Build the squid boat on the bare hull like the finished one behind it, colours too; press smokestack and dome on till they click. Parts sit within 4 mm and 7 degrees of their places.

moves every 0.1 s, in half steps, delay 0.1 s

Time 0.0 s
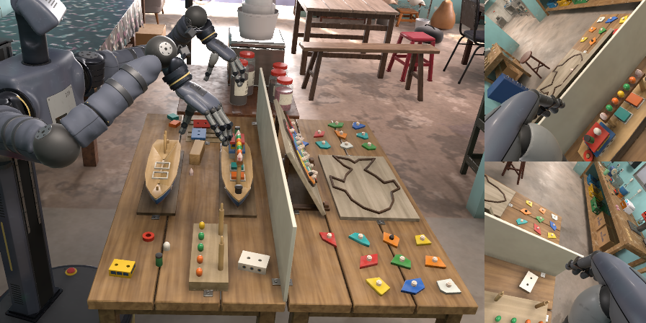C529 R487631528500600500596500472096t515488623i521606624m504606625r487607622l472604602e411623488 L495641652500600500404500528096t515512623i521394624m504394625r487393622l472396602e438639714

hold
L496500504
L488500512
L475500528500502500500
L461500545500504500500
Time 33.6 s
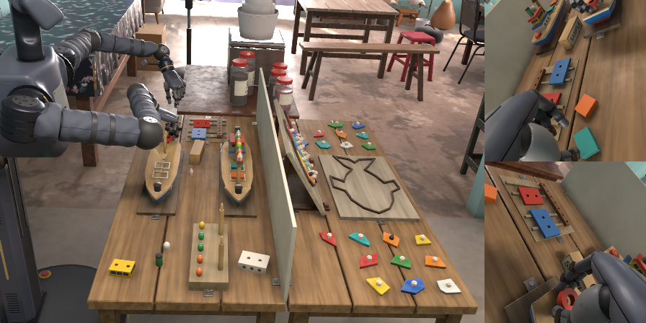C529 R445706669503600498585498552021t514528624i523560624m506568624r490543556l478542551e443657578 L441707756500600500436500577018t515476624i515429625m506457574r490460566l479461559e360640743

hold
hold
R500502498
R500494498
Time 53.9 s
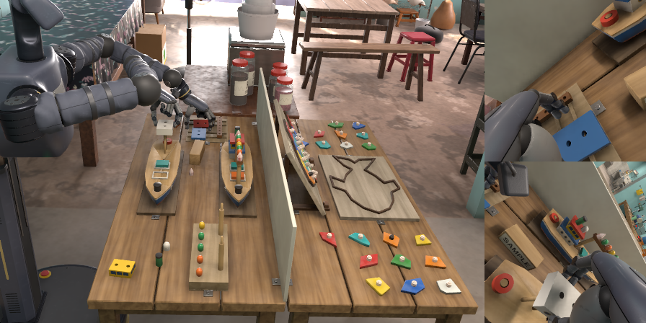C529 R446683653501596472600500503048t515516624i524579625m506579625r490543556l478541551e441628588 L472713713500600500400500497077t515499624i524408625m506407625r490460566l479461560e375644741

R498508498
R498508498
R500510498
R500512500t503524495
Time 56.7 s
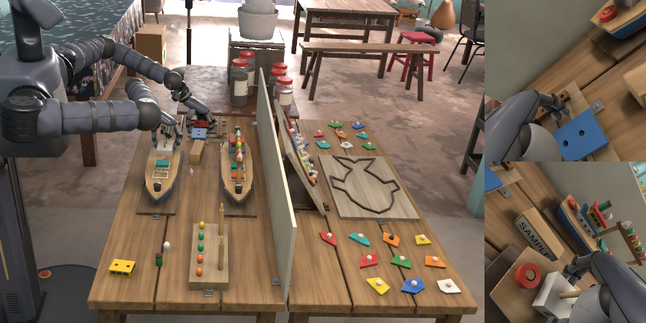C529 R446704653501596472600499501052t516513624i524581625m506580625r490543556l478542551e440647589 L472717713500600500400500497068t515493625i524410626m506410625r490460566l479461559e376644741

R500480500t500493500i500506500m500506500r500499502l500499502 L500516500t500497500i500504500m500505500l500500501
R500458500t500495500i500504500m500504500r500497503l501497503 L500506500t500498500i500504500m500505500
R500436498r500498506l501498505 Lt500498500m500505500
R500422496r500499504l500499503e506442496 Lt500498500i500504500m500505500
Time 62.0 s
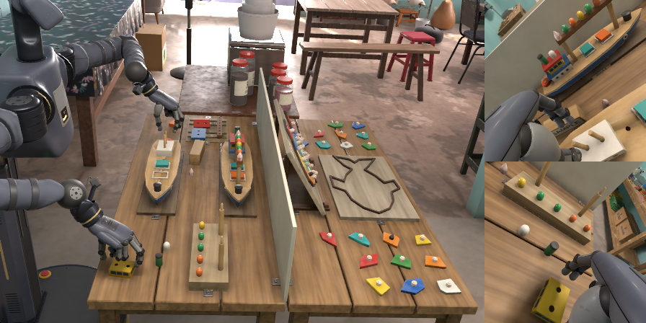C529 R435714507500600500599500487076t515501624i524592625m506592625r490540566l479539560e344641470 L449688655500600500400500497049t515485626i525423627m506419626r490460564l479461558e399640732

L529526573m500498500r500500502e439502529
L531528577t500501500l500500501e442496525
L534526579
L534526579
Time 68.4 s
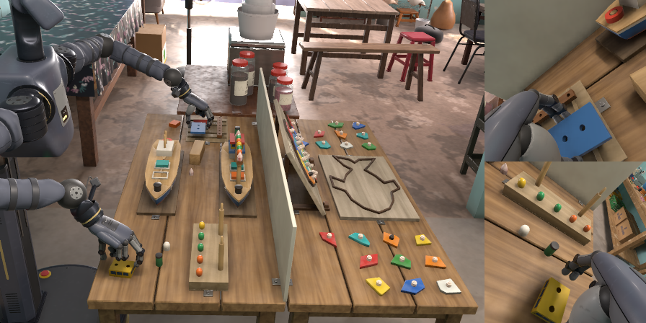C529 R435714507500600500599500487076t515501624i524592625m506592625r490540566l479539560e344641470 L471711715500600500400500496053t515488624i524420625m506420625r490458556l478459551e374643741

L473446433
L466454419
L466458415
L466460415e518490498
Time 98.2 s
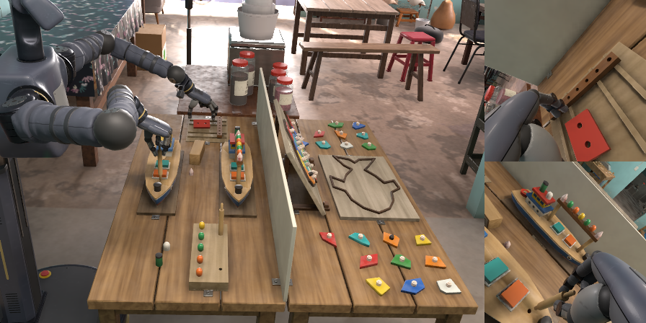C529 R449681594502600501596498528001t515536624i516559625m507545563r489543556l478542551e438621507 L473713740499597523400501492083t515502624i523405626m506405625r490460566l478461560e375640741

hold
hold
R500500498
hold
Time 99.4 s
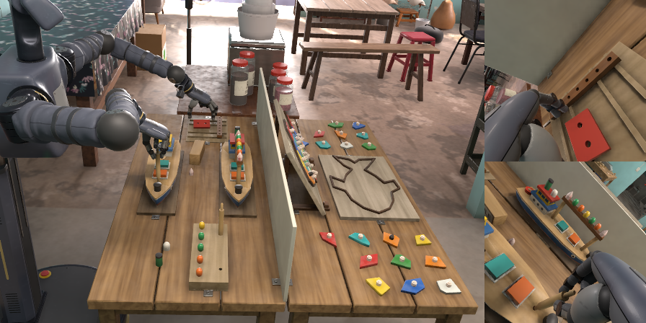C529 R448684595502600500596498529001t515536624i516559625m507545563r489543556l478542551e439623509 L473713740499597523400501492083t515502624i523405626m506405625r490460566l478461560e375640741

R500510500
R500510500
R500510500
R500512498
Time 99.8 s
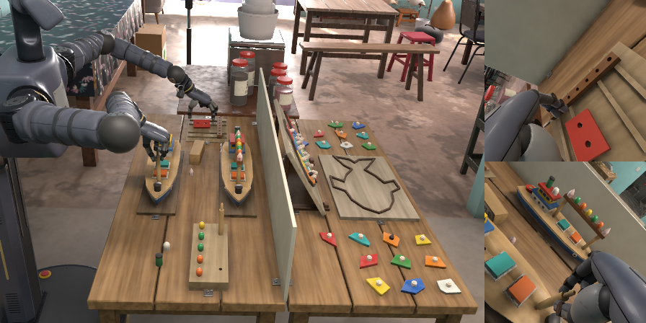C529 R448686595502600500596498529001t515536624i516559625m507545563r489543556l478542551e440624509 L473713740499597523400501492083t515502624i523405626m506405625r490460566l478461560e375640741

R500512498
R500510500
R500510500
R500510500
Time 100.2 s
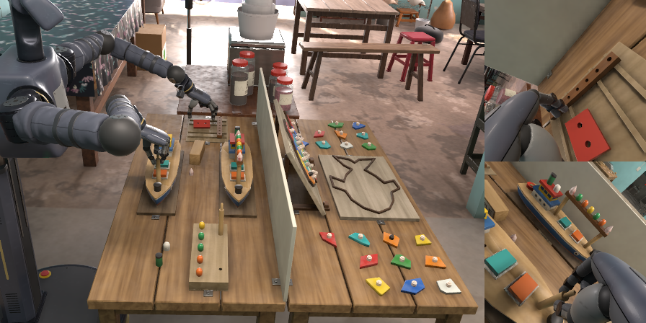C529 R448689595502600500596498529001t515536624i516559625m507545563r489543556l478542551e440626509 L473713740499597523400501492083t515502624i523405626m506405625r490460566l478461560e375640741

R500506500
hold
hold
L500506496508498500500
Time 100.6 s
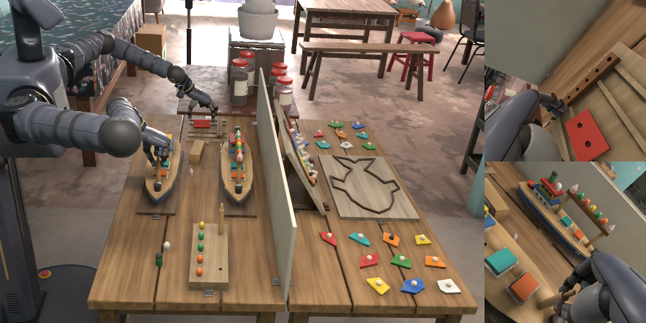C529 R448690595502600500596498529001t515536624i516559625m507545563r489543556l478542551e440627509 L473713740499597523400501492083t515502624i523405626m506405625r490460566l478461560e375640741

L500510492514496500500t500498500i500499500m500501500
R500502500 L502518488520494500500t500499500i500501500
L502524486524492500500
L502524490516494500500
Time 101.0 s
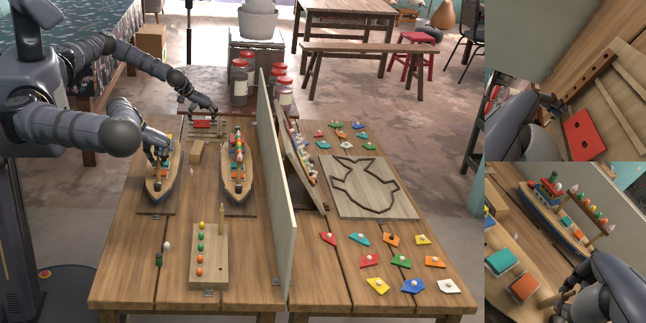C529 R448690595502600500596498529001t515536624i516559625m507545563r489543556l478542551e440627509 L473715739498595532401502489081t515501624i523404626m506405625r490460566l478461560e377641741

Rt503519493r500501500 L502520496t500495500i500503500m500505500
L500514502t500494500i500504500
Lt500494500i500504500m500505500
Lt500494500i500504500m500505500
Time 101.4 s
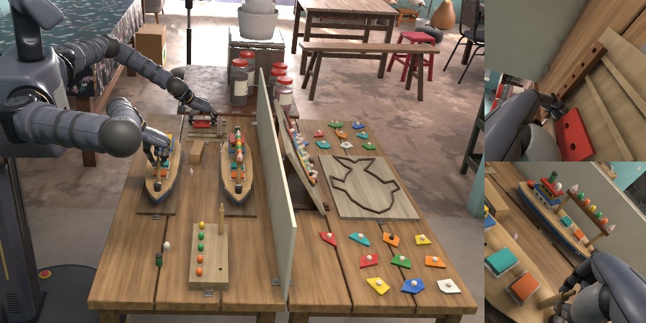C529 R448690595502600500596498529001t515536624i516559625m507545563r490543556l478542551e440627509 L473720738498592538401503487072t515496624i523409626m506410625r490460566l478461560e380643740

Lt500494500i500504500m500505500
Lt499500500i500504500m501500500
Li500504500
Lt500491500i500503500m500504500r500500499l501500499
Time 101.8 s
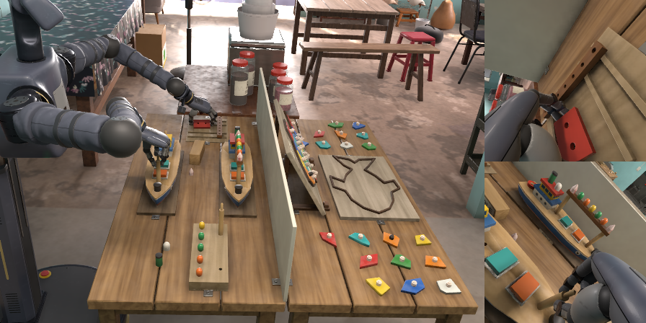C529 R448690595502600500596498529001t515536624i516559625m507545563r490543556l478542550e440627509 L473720738498592538401503487068t515494624i523412626m506411625r490460566l478461560e380643740

Lt502480499i500505500m499509499r500500497l501499497
Lt502473498i499509500m499512499
Li499511500r500500497l501500497
Rt502514495i502486495 Lt501475497i499512499m500514498r500500497l500500498
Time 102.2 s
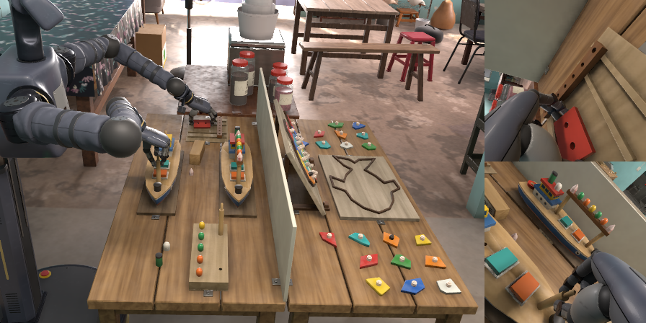C529 R448690595502600500596498529001t515536624i516559625m507545563r490543556l478542550e440627509 L473720738498592538401503487065t515492624i523412625m506412625r490460564l479460557e380643740

R500500500t501505499i501495499 L500492500t501476497i500513500l500500498
R500498500t500499500i500501500 L500480498r500500497l500500498
Rt500498500i500502500 L498462492500504500500
R500498500t500497500i499503500 L494448482500508500500r500500497l500499498
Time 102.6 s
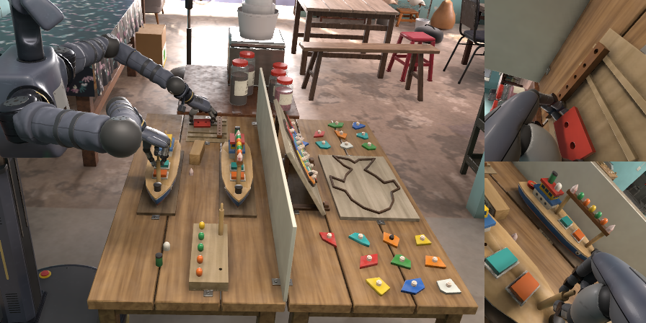C529 R448690595502600500596498529003t515535624i516560626m507545563r490543556l478542550e440627509 L473718738497592538401503487065t515492625i524413626m506412625r490460561l479460554e380643740

R502492500t500496500i499504500 L487452464498518502500
R504480502t500495500i500504500m500498503r500498504l500499504 L483464448496530504500e474480508
R502462502i500503500m500499503r500499503l500499503 L479472440496534504500r499499499l500499498
R500444500m500499507r500498506l501498505e488458494 L479474436496534504500
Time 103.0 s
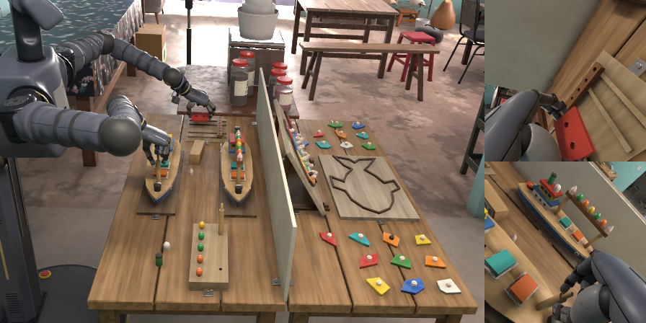C529 R448687595502600500596498529010t515530624i515565625m507544565r490542558l478541553e440624509 L471707729503593537400501504065t515492625i524413626m506412625r491460558l479460552e373639742

R498428494r500499504l501499502 L477474436494536504500
R500426484t500496500i500503500r500500504l500500502 L479472436494536504500r500499499
R513458460t500493500i500506500m500500502r500500502l500500502 L479472436496534504500
R529496433m500500502r500500502 L479474434496534504500
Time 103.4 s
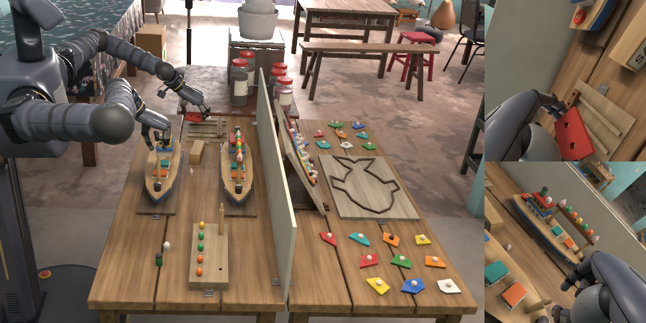C529 R448674594502600500596498529012t515528624i515567626m507543570r490541563l478540556e436617506 L467703716509594533404499527065t515492625i524413626m506412625r490459557l478459551e370638743

R536522413m500500502r500500502 L479474434496534504500r500498499l500499500
R534534405m500500502r500500502l501500502e424540411 L481472434496534504500
R526536403m500500502 L479472436494536504500
R518536402500500500500r500499501 L479474438494536506500
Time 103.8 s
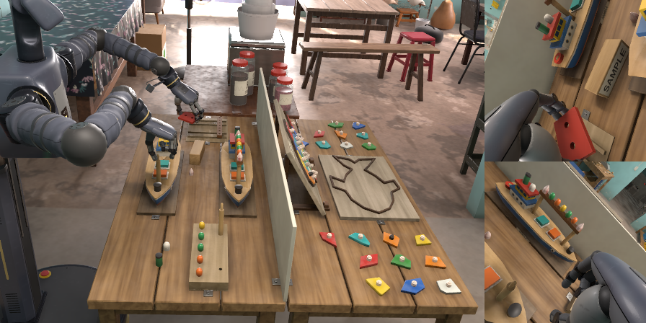C529 R455676576502600500596498529021t515522624i515572626m507543573r490541565l478540558e422623488 L462697701514595527414498552065t515492625i524413626m506412625r490457556l478458551e368637743

R506536400 L479476438496534506500
R498536400 L481474436496534504500
R490536404500502502500 L479474436496534504500
R484534410 L479474436494536504500
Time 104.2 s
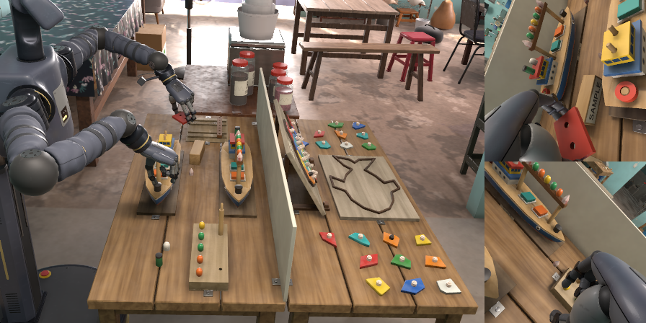C529 R457684554502600500596498529021t515522624i515572626m507543574r490540566l479540559e400633473 L458691687517596520431497573065t515492625i524413626m506412625r490457556l478458551e371636742

R492536412 L481474438494536504500e524484494
R504536410 L481474438496534504500e532486491
R512536408 L481474436496534504500e532486491
R512536410 L481476436496534506500e538490489
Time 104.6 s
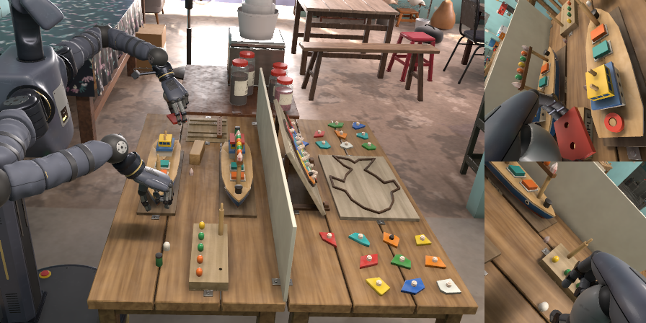C529 R456692534501600500596499528021t515522624i515572626m507543574r490540566l479540559e378638467 L454685673519597512453498589065t515492625i524413626m506412625r490457556l478458551e376633741

R511538424498500502500 L481472436496534506500e544490485
R509542444 L481476438494534504500
R505548468 L483482444494534504500
R500550488 L485496452496532504500
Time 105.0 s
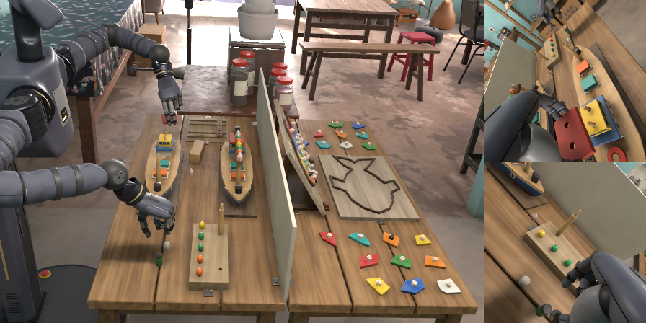C529 R459702517500600500596500528021t515522624i515572626m507543574r490540566l479540559e369640466 L449679657517598503482500598065t515492625i524413626m506412625r490457556l478458551e387631737

R500538498 L489520468498518502500
R500524500 L496542484t502476497i499512499
R500512500 L498540494
L498526500
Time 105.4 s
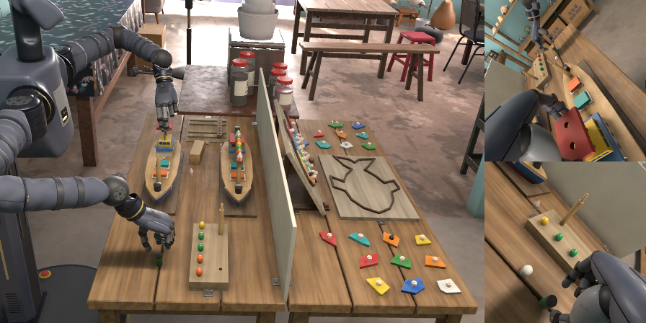C529 R459710516500600500596500528021t515522624i515572626m507543574r490540566l479540559e371639466 L447683650516599500493501600065t516492625i524413626m506412625r490457556l478458551e391632736

L500512502
L500504500
hold
L500500500500502500500
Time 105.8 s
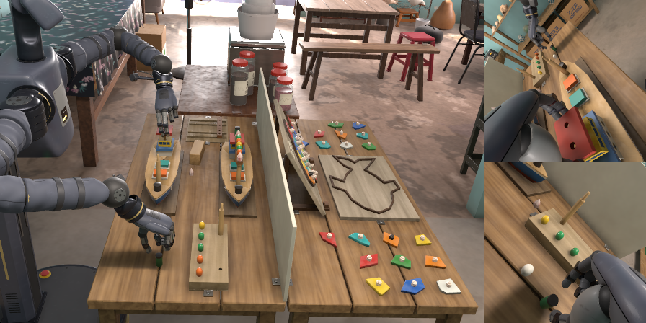C529 R459710516500600500596500528021t515522624i515572626m507543574r490540566l479540559e371639466 L447687650516599500493501600065t516492625i524413625m506412625r490457556l478458551e391634736

hold
hold
hold
L500504502500500498500
L500508502502500496500
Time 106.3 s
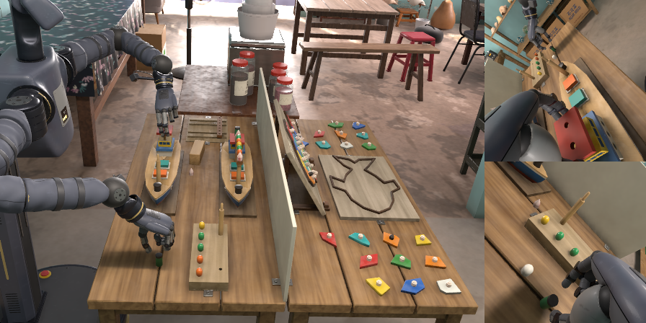C529 R459710516500600500596500528021t515522624i515572626m507543574r490540566l479540559e371639466 L447687650516599500494501600065t516492625i524413625m506412625r490457556l478458551e391634736

L500510502502500496500
L500510500
L500510500
L498510500e500498500
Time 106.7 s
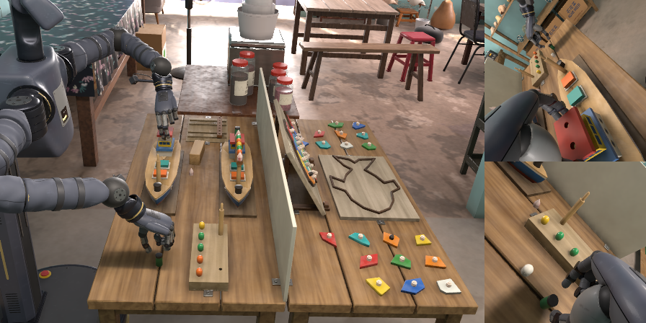C529 R459710516500600500596500528021t515522624i515572626m507543574r490540566l479540559e371639466 L447689651518598501494500600065t516492625i524413625m506412625r490457556l478458551e391635736

Re496506500 L498510500e500496502
L500510500
L500512500
L500510500
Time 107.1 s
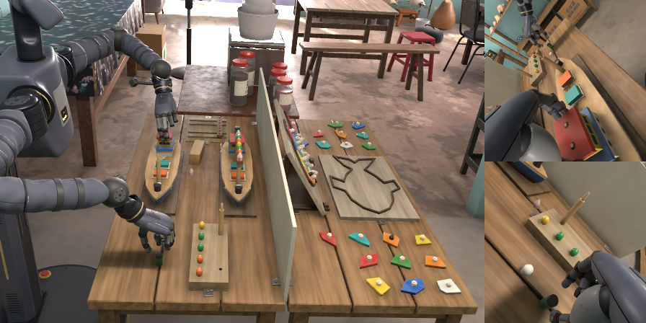C529 R459710516500600500596500528021t515522624i515572626m507543574r490540566l479540559e371640467 L447691651518598501494500600065t516492625i524413625m506412625r490457556l478458551e391634736

L500510500
L500510500
Lt500475497i499512500
hold
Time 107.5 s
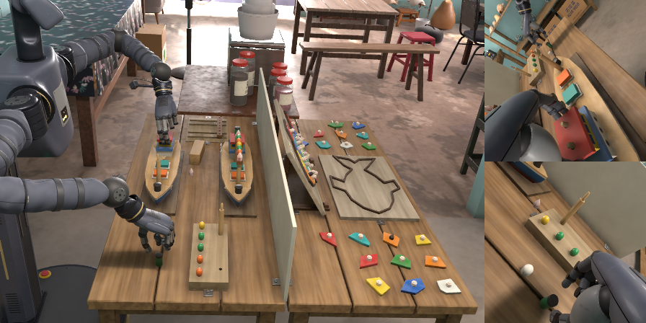C529 R459710516500600500596500528021t515522624i515572626m507543574r490540566l479540559e371640467 L447693651518598501494500600065t516492625i524413625m506412625r490457556l478458551e391635736

hold
R500508502t500501500i500498499 L500500500t500487499i500506500m500506499
R500518502t501507499i501492498m500500499r500500499 Lt501500500i501500500m500501500
R502528502t500501500i500498500m499500500r501500500 Lt500502500i500499500m500499500
R502534502t500505499i500495499m500500499r500500499l500500499 L500498500t500502500i500497500m500497500
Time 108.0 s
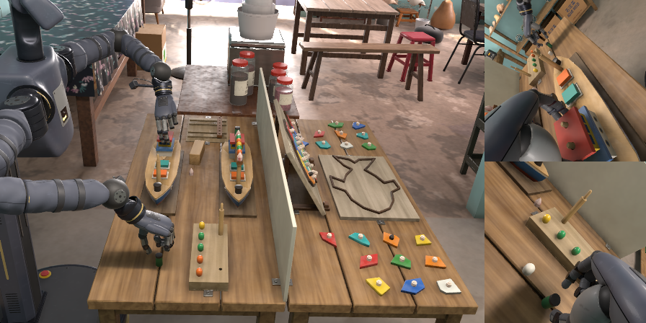C529 R459713516500600500596500528015t515525624i516567624m507543573r490540566l479540559e372640467 L447693651518598501494500600067t516494624i524412625m506411625r490457556l478458551e391635736

R500532500t499500501i499501501m500500501r500500501l500499501 L500492500t500503500i500496500m500496500
R498522500t500502501i500498501 L500482500t500506500i500494500m500494500r500501502l500501501
R498512500t500502501i500498501 L500462502i500497500m500497500r500504504l501503503
Rt500505500i500495500 L504450508500498500500t499495500i500505500m500505500r500503510l501503509
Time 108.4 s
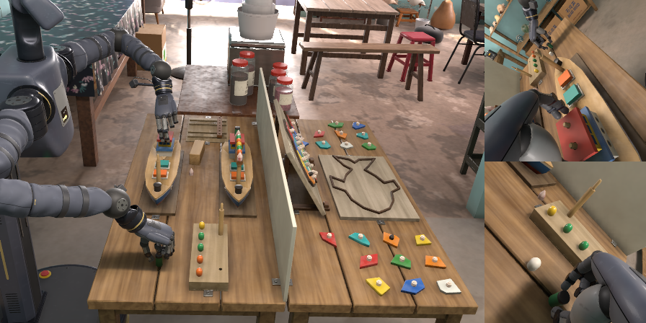C529 R459719516500600500596500528014t515526624i515567625m507543574r490540566l479539560e374640467 L447691651518598501494500600075t516497624i524408625m506407625r490457556l478458551e391635736

Rt500505500i500494500 L514464526498486502500t499488500i500512500m500512500
Rt500505500i500495500 L525490544496474502500t499488500i500512500m500512500
Rt500505500i500494500 L533508557496468502500t500489500i500512500m500512500
R500498502t500505498i500495498r500500499l500501499 L537516563496466504500t500490500i500506500m500510500
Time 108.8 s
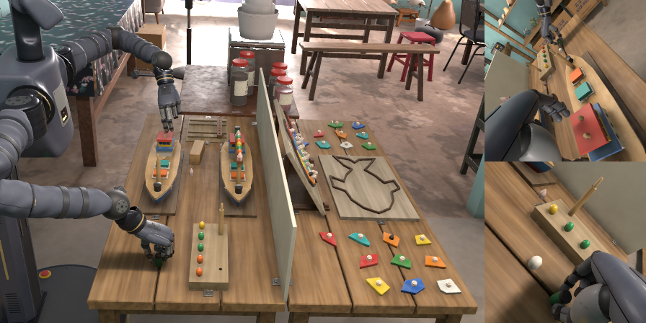C529 R459719516500600500596500528007t515531625i515562626m506543574r490540567l479539560e375640467 L450684656517598501484502599058t515490625i524417625m506416625r490460566l479461560e387633738

Rt501511496i502489496m500500497r500500497l501501498 L537520563498466504500t500497500i500502500m500502500r500500499l500500499e478500506
R502498500t502517494i503483493l501500497 L537522561498466502500i500503500m500502500r500499500l501500500
R500490500m500500497r500500497l501500497 L537518561498464502500t500500499i500501500r500500501l501500500
R500478500m500500497r500500497 L535520563498464504500t500493499i500504499m500505499r500500499l500500499
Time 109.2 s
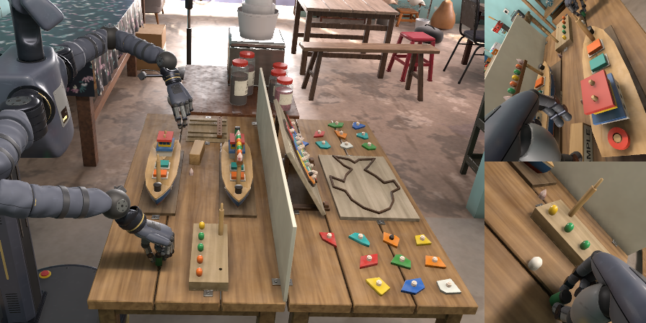C529 R459719516500600500596500528005t515532624i516560625m507543572r490540564l479539558e374640467 L458689670514599503459503591045t515483625i524423625m506423625r490460566l479461559e381634740

R500456500m500500497r500500497l501500498 L535520563496466502500t500497500i500502500m500502500r500501500l499500500
R500436500m500500497r500500497l500500498 L535520563496466502500t500496500i500503500m500502500r500500499
R500424500 L537520563498466502500t501491498i499506499m500505499r500499498l500499498
R500416500m500500497r500500497l500500498 L537520563498466502500t500501500i500500501m500500501r500500501l501500500
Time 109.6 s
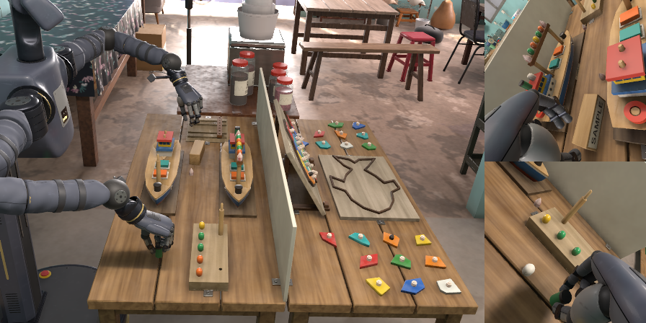C529 R459710516500600500596500528005t515532624i516560625m507544569r490540561l479539555e371640466 L466693684511599503436504577038t515479624i524427625m506427625r490460566l478461559e379636741

R500412500 L537520563498466502500i500498501m500498501r500500501
R498414506m500500497r500501498l500501498e494500500 L537518563498464504500e506496498
R498418520e508504500 L537518563498464504500m500499500e510496498
R499424536m500501497r499501499l500501499 L537518563498466502500e512500496
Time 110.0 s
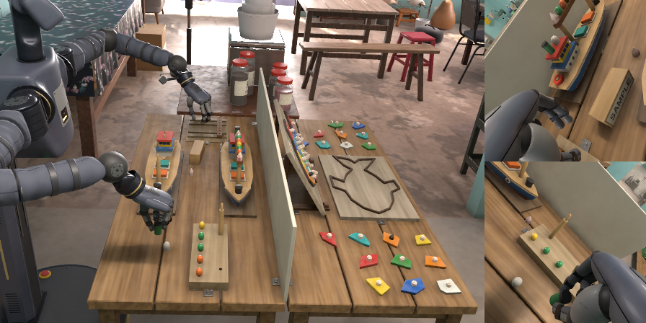C529 R459691517500600500596500528005t515532624i516560625m507544566r491540558l479540553e368640466 L474698698507600504418503557037t515479624i523427626m506427626r490460566l479461559e379636740

R495440562 L535522561496466502500e512502494
R494458586r500501499l500501499 L537520563496466502500
R492476598 L537520565498466502500
R492486602502500500500 L537520563498466502500
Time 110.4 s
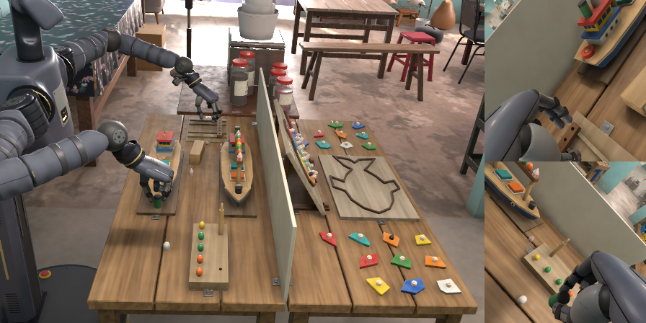C529 R458677529500600500596500528005t515532624i516560625m507545563r490541557l478541552e377638467 L482702712504600502406503533038t515480624i523427626m506427626r490460566l479461559e383637739

R496490604r499501499 L537520563498464502500
R500492604 L535520561498466502500
R502492606e613462546 L529526551498472502500
R500492608502498498500e609456558 L523530538498480502500
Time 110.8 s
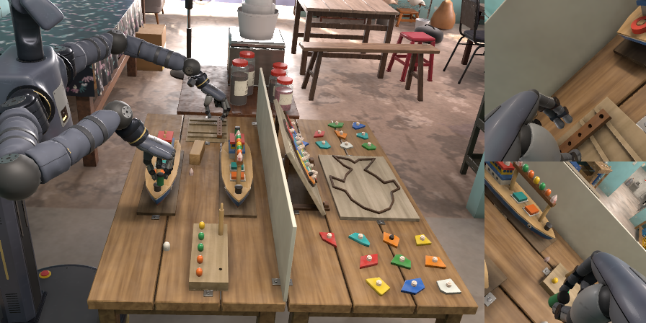C529 R457674555500600500596500528005t515532624i516560625m507545563r490542556l478541551e404630475 L491707728501600500400501504038t515480624i523427626m506427626r490460566l479461559e390639736

R492492606 L512528522500488502500
R482492604 L502522506
R478492602 L500512500
R482490602e586464602
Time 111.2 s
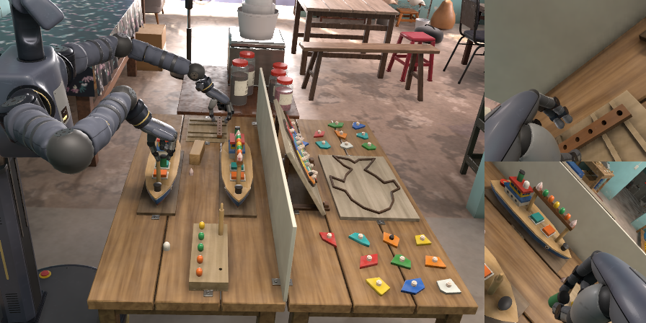C529 R454673579501600501596499529005t515532624i516560625m507545563r490542556l478541551e427622492 L493713731499600500400499497038t515480624i523427626m506427626r490460566l479461559e393641735

R486490604e576464611
R488490604500500498500e566470615
R490492604e554476615
R490492604e542478615
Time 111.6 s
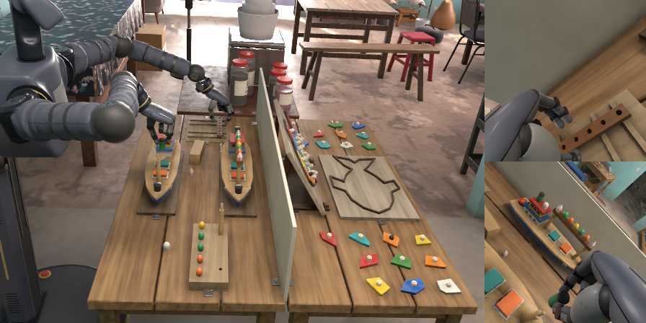C529 R451671602502600500596498529005t515532624i516560625m507545563r490542556l478541551e442614518 L493713732500600500400500497038t515480624i523427626m506427626r490460566l479461559e393641735

R490492604
R490490604
R490490602
R490492602502500498500
